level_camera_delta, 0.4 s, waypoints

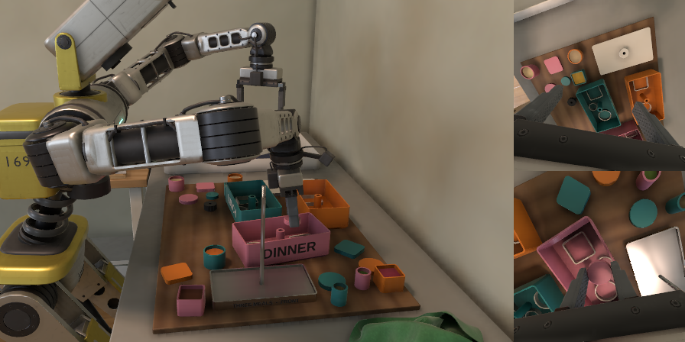R 86 418 878, 13 99 1, 3 0 -100, 36. L 14 261 1246, 0 100 0, 93 0 -36, 110. Base. Camera 1310, 1 34 94, 100 -2 0

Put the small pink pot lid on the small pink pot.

R611507409500541499490 L500500500 B500500500
